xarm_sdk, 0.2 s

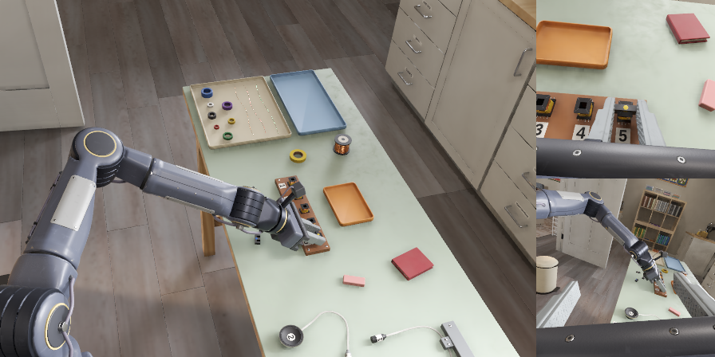R 456 -50 263, -13 99 -7, 92 14 35, 110. L 644 424 33, 77 0 -63, 0 -100 0, 24. Camera 263 -316 1013, 23 68 -70, 96 -28 5
right.set_servo_cartesian([456.4, -49.7, 263.1, 101.3, -68.9, 176.8])
right.set_gripper_position(850)
left.set_servo_cartesian([643.7, 423.7, 33.2, 179.8, -50.7, 0.2])
left.set_gripper_position(188)

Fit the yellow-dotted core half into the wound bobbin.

right.set_servo_cartesian([456.2, -49.8, 263.2, 101.2, -68.8, 176.9])
left.set_servo_cartesian([643.3, 426.9, 51.6, 179.8, -50.7, 0.2])
left.set_gripper_position(111)
